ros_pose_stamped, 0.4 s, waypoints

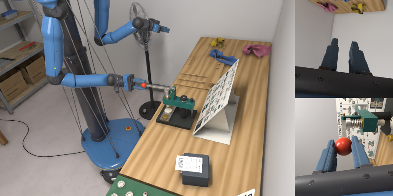R 429 -90 977, 100 -1 4, 4 -15 -99, 31. L 392 394 1109, 58 69 -43, -77 64 0, 24. Base. Camera 956 -1031 1717, -38 69 -61, 91 41 -10
right_pose: {position: {x: 0.4293, y: -0.0901, z: 0.9772}, orientation: {x: -0.523, y: 0.454, z: -0.547, w: 0.470}}
right_gripper: {position: 0.0313}
left_pose: {position: {x: 0.3922, y: 0.3936, z: 1.1085}, orientation: {x: -0.356, y: 0.767, z: 0.227, w: 0.484}}
left_gripper: {position: 0.0244}
base: {forward: 0.0000, left: 0.0000, turn_left: 0.000}

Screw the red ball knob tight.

right_pose: {position: {x: 0.4294, y: -0.0904, z: 0.9774}, orientation: {x: -0.274, y: 0.637, z: -0.290, w: 0.659}}
right_gripper: {position: 0.0000}
left_pose: {position: {x: 0.3923, y: 0.3936, z: 1.1087}, orientation: {x: -0.356, y: 0.767, z: 0.227, w: 0.484}}
base: {forward: -0.0002, left: -0.0001, turn_left: 0.000}
